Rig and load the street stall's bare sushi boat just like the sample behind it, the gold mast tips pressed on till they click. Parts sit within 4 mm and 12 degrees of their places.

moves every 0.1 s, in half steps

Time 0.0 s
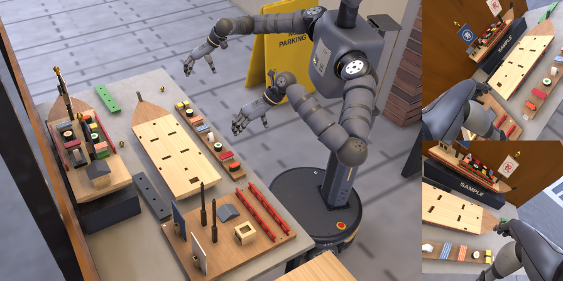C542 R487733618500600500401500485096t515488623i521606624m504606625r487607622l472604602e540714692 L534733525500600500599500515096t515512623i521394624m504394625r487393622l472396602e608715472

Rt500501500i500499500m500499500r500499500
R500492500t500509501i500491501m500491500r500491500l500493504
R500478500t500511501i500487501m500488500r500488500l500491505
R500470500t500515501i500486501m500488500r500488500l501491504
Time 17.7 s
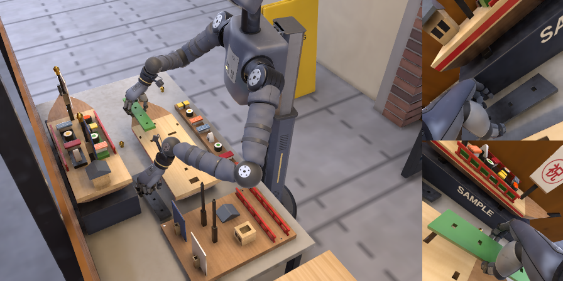C542 R420769595500600500413500451044t515516624i524575625m506575625r490542556l478542550e462750680 L438795504500600500585500553039t515491625i515416626m507457574r490459566l479461560e529742476

R587504441
R587508444
R590510443
R590510443
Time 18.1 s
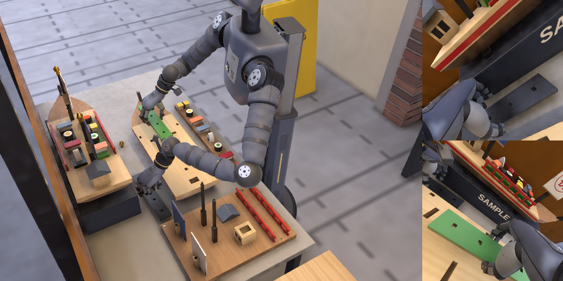C542 R439771582500600500413500451044t515516624i524575625m506575625r490542556l478542550e464757669 L438795504500600500585500553039t515491625i515416626m507457574r490459566l479461560e529742476

R589512445
R586514445
R581520449
R573526455
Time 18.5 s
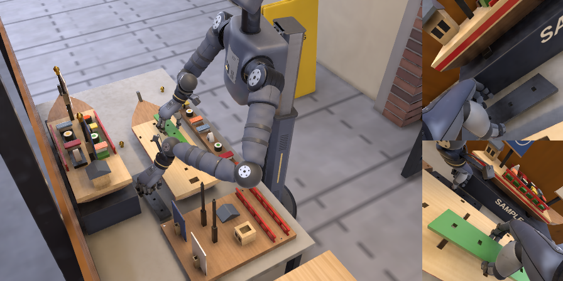C542 R455774572500600500413500451044t515516624i524575625m506575625r490542556l478542550e469763655 L438795504500600500585500553039t515491625i515416626m507457574r490459566l479461560e529742476

R549530470501502498500
R524530486
R508520496
hold
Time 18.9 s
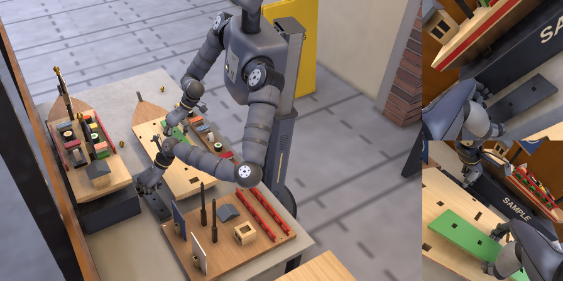C542 R462780567501600501413501451044t515516624i524575625m506575625r490542556l478542550e473766652 L438795504500600500585500552039t515491625i515416626m507457574r490459566l479461560e529742476

hold
R500498500
R500498500499500502500e493496502
R500502500
R498506499499502502500
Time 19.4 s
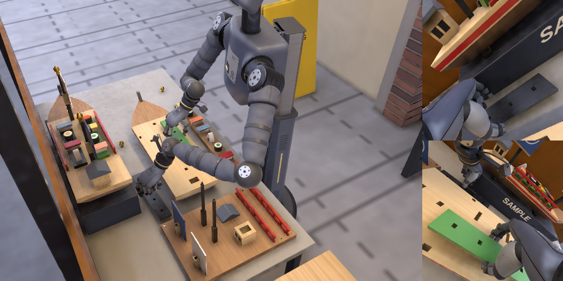C542 R462780567500600500413500451044t515516624i524575625m506575625r490542556l478542550e472766652 L438795504500600500585500553039t515491625i515416626m507457574r490459566l479461560e529742476

R501510498
R501510498
R500510500
R500510500
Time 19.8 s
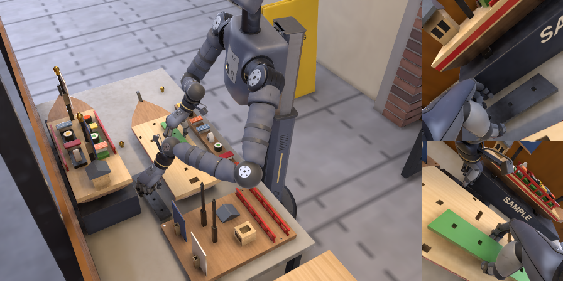C542 R462782567499600500412499452044t515516624i524575625m506575625r490542556l478542550e473766653 L438795504500600500585500552039t515491625i515416626m507457574r490459566l479461560e529742476

R502512501
R500512500
hold
hold
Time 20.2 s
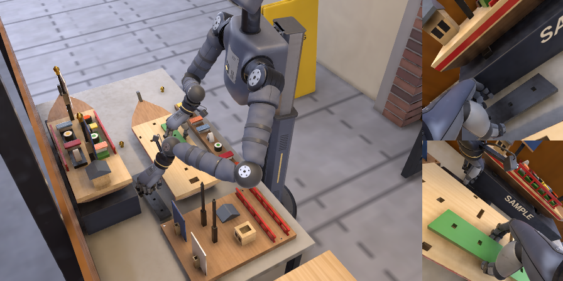C542 R462784567500600500412499452044t515516624i524575625m506575625r490542556l478542550e474767654 L438795504500600500585500553039t515491625i515416626m507457574r490459566l479461560e529742476

R500500500
hold
R500500500502500501500t501521496i499489498m500490497r500501500 L500502500
Rt500507499i500496499m500496499 L500512503
Rt500499500i500501500m500501500r500499500 L502522504500498500500
Rt500498500i500502500m500502500r500499500 L500524503
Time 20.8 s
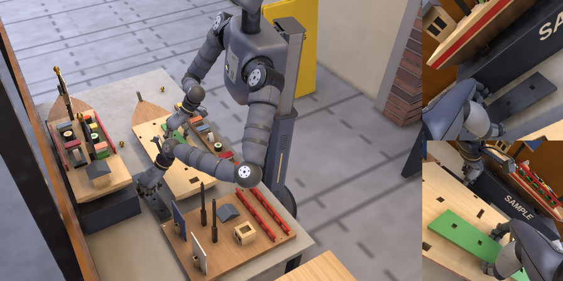C542 R462784567499600500412499452046t515515624i524575625m507576625r490543556l478542550e474766653 L438796505500600500585500553039t515491625i515416626m507457574r490459566l479461560e529743477

Rt500497500i500503500m500503500 L499522502
Rt500496500i500504500m500504500
Rt500496500i500505500m500505500r500500503l500498503 L500504500
Rr500499503l500499503
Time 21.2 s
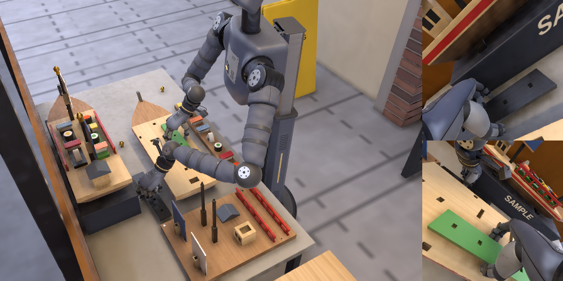C542 R462784567499600500412499452053t515511624i524579625m507580625r490542556l478542550e474766653 L438800505500600500585500553039t515491625i515416626m507457574r490459566l479461560e529744478

Rt501500500r500499507l501498506 Lt500496500i500504500
Rt500501500l501499503
Rl500500502 Li500504500
Rt500501500r500499503l501499503 Lt500497500i500505500
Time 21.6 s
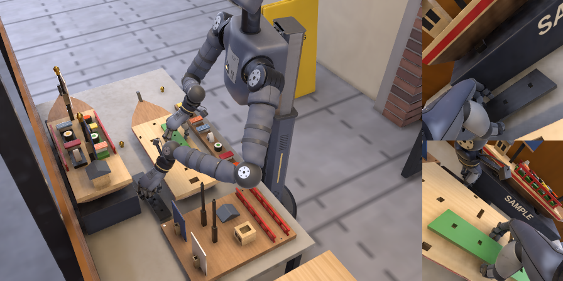C542 R462784567499600500412499452057t515510624i524582625m507583625r490541563l478540556e474766653 L438800505500600500585500553034t515487625i515420626m507457574r490459566l478461560e529744478

Rr500500502 Lt500497500i500505500
Rt500501500r500500502 Lt500497500i500505500
Rl500500501 Lt500501500i500501500
Lt501492499i501509499m500500499r500500499l500500499
Rt500501500l500501501 Lt501481496i502519496m500500497r500500497l501500497
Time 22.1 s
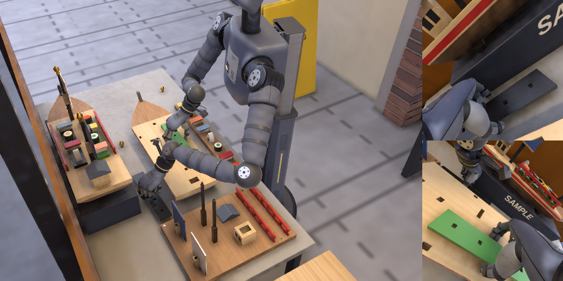C542 R462784567499600500412499452057t515511624i524582625m507583625r490540566l479539559e474766653 L438800505500600500585500553030t515485625i515424626m507457573r490459566l478461559e529744478

Lt502473494i503526493
R500490500 Lm500500497r500500497
R500470500 Lt502473494i503527493m500500497r500500497l501500497
R494454511 Lm500500497
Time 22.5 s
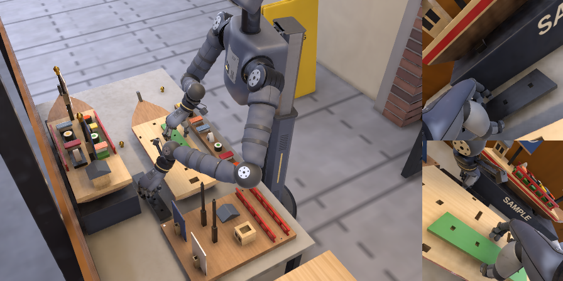C542 R462780567499600500412499452056t515511624i524582625m507583625r490540566l479539560e473766652 L438800505500600500585500553028t515484624i515425625m507457569r490460562l479461556e529744478

R487450530500504500500 Lm500500497r500500497
R475456552500506500500t500505500i500495500m500495500 Lm500500497r500500497l500500498
R464464573500506500500e480482558
R458470586500506500500t500505500i500495500m500495500e483478578 L502488501m500500497r500499497l500499498
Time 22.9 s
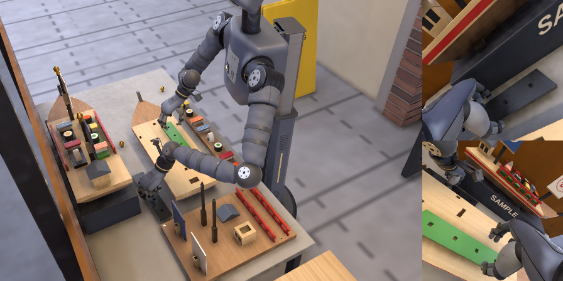C542 R457772577499600500411499455049t515515624i524579625m507579625r490540566l479539560e469763659 L438800505500600500585500553028t515484624i515425625m507457566r490460559l479461554e529744478

R456474590500508500500t500501500i500499500m500499500e492476585 L500470503
R456476590501508498500t500507499i499496499m500496499r500500499l500500499 L501446508
R456478590501508498500t500502500i500498500m500498500r499500500l500499500 L503424522501502498500m500499498r499499499l500499499
R456478590500508500500t500507499i500496499m500496499r500500499l500500499 L504412541
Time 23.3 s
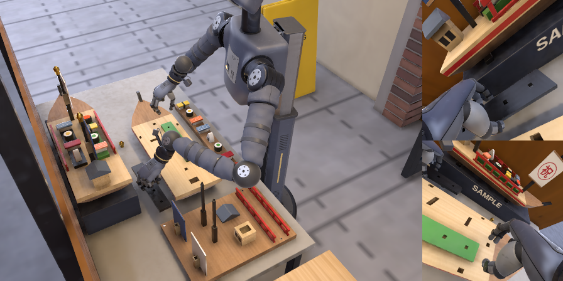C542 R446766600500600500408500461041t515520624i524575625m507575625r490540565l479539559e469758678 L438787508500600500585500553028t515484624i515425625m507456563r490459557l479459552e528742476

R454478591500506500500t500499500i500501500m500501500r500500501l500500501 L506414558500502500500e465488503
R454478591500506500500i500501500m500501500 L508424572500504500500m500499500r500499499l500499499e455496513
R456478590500508500500m500501501 L509434580e446506524
R456478590500508500500 L509450586e442512536
